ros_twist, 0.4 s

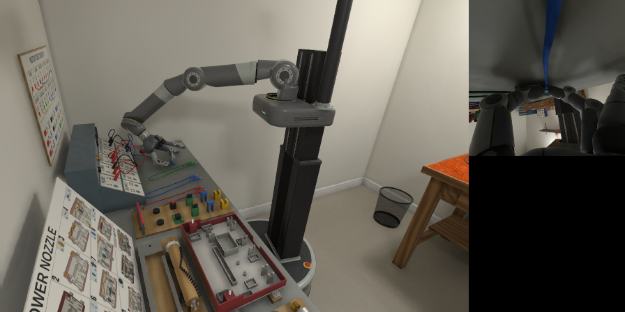R 553 -155 9, -63 27 -72, -53 -83 15, 5, tips 0 -16 157, 30 125 157, 0 12 160, -30 124 158. Base. Camera 570 1034 609, -26 -87 -43, -96 26 6

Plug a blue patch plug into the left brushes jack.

twist: {linear: {x: 0.001, y: 0.000, z: 0.034}, angular: {x: 0.00, y: 0.00, z: 0.00}}
gripper: {position: 0.000}
thumb: {thumb_x: 0.000, thumb_y: 0.002, thumb_z: 0.000}
index: {index_x: 0.000, index_y: -0.027, index_z: 0.021}
middle: {middle_x: 0.000, middle_y: -0.002, middle_z: 0.001}
ring: {ring_x: 0.000, ring_y: -0.025, ring_z: 0.021}
cmd_vel: {linear: {x: 0.000, y: 0.000}, angular: {z: 0.000}}
